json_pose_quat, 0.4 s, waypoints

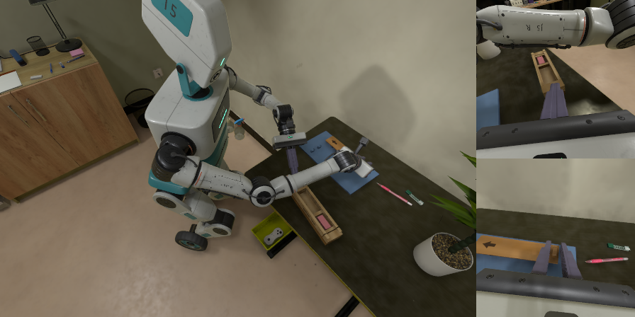R 727 97 55, 55 58 -60, 72 -69 0, 23. L 446 -53 77, 34 -77 -53, -91 -41 0, 0. Base. Camera 358 -596 855, -16 59 -79, 97 23 -2
{"right": {"position": [0.727, 0.097, 0.055], "rotation": [0.175, -0.824, -0.352, -0.409], "gripper": 0.023}, "left": {"position": [0.446, -0.053, 0.077], "rotation": [0.265, 0.734, -0.476, 0.405], "gripper": 0.000}, "base": [0.000, 0.000, 0.000]}

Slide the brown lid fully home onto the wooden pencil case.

{"right": {"position": [0.727, 0.097, 0.047], "rotation": [0.175, -0.823, -0.353, -0.410]}, "base": [0.000, 0.000, -0.001]}
